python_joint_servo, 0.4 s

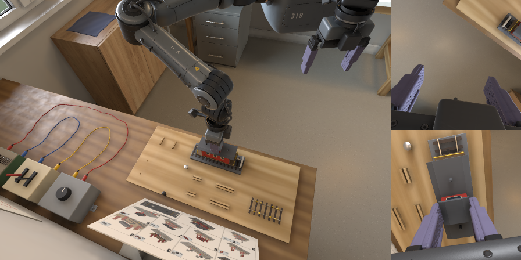R joints 93 67 -111 119 -73 -8 72, 379 -344 926, 0 0 -100, -93 37 0, 41. L joints 141 4 -104 113 -57 42 -154, 316 -55 1201, 0 0 -100, 0 -100 0, 94. Torso joints 619. Base. Camera 772 -367 1611, -56 -7 -83, 1 100 -9
right.servo_j([1.617, 1.175, -1.938, 2.075, -1.271, -0.138, 1.251])
right.gripper.move(0.041)
left.servo_j([2.456, 0.063, -1.810, 1.978, -1.003, 0.733, -2.688])
left.gripper.move(0.094)
torso.move(0.619)
base.move(0.000, 0.000, 0.000)

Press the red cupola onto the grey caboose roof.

right.servo_j([1.620, 1.179, -1.934, 2.080, -1.274, -0.137, 1.252])
right.gripper.move(0.031)
